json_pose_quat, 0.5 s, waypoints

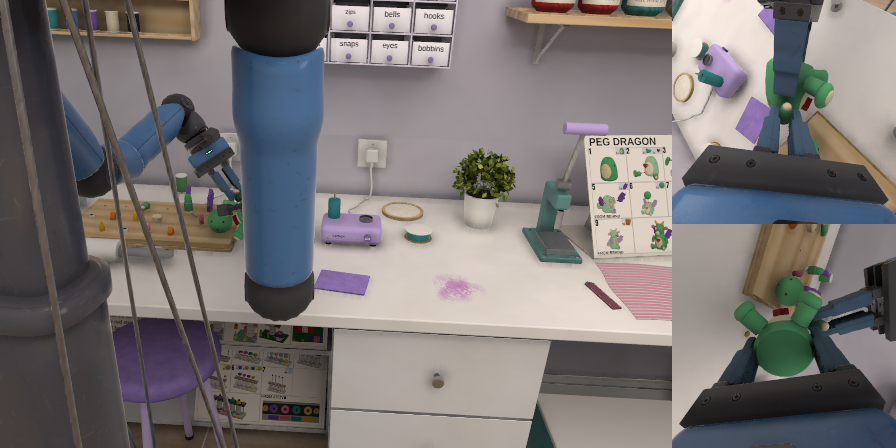R 556 22 110, 67 52 -54, 24 53 81, 72. L 593 79 136, -3 -61 -79, -68 60 -43, 17. Base. Camera -530 -437 626, 88 21 -42, 25 -97 4
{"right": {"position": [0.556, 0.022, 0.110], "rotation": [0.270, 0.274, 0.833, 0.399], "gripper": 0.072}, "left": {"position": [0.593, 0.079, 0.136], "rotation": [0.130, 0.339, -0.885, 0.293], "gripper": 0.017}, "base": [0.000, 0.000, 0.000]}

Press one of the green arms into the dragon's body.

{"right": {"position": [0.556, 0.022, 0.111], "rotation": [0.271, 0.273, 0.832, 0.400], "gripper": 0.062}, "left": {"position": [0.591, 0.074, 0.133], "gripper": 0.000}, "base": [0.000, 0.000, -0.001]}
